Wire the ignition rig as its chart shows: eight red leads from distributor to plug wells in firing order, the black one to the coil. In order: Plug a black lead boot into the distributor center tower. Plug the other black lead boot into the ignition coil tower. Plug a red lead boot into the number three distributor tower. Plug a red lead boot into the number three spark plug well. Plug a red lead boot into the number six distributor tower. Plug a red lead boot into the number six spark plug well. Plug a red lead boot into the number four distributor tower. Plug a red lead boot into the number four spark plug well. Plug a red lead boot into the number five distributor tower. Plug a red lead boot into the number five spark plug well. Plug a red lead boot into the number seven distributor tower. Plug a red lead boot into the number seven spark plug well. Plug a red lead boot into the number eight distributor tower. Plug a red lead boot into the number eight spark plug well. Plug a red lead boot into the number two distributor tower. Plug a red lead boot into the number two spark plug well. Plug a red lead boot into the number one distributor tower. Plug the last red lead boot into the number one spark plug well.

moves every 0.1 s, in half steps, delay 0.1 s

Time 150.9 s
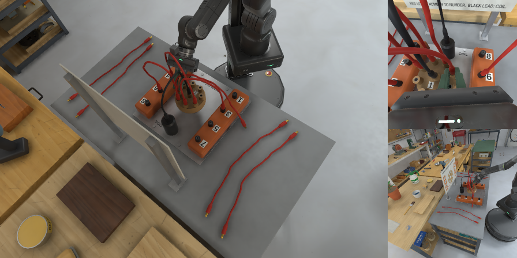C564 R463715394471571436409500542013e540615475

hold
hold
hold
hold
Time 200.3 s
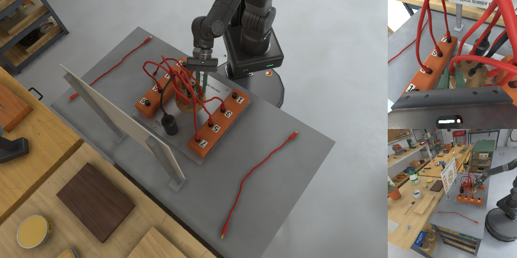C564 R487713387489571430401500516013e546614479

R502518499
R502522499
R502520499
hold
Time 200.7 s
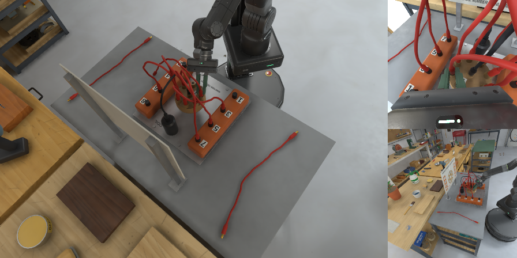C564 R487715387488570429401500516013e545614478

hold
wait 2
R502506499
R500498500
hold
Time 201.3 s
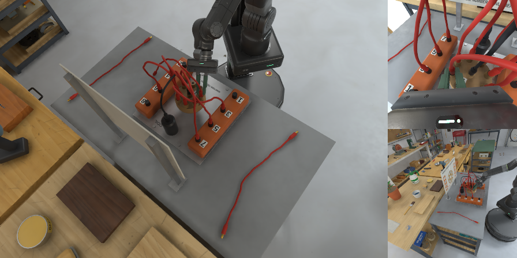C564 R487715387488570430401500516013e546614479

hold
hold
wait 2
R500498500500500500515
hold
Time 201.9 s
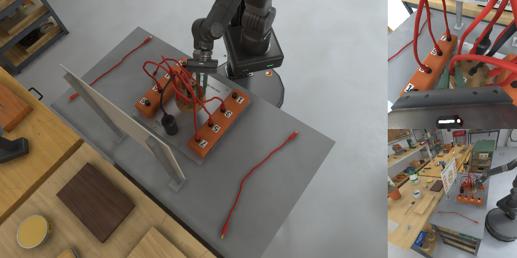C564 R487715387489571430401500516013e545614479

hold
R503498501
R503496505
R503492512
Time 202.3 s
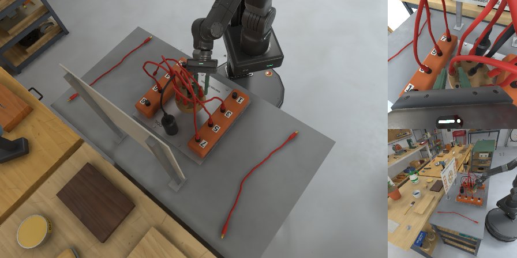C564 R487714387489571430401500516028e546614479

R504486524499502498500
R504480541499506496500
R497476556502512489508
R487476567504522478500
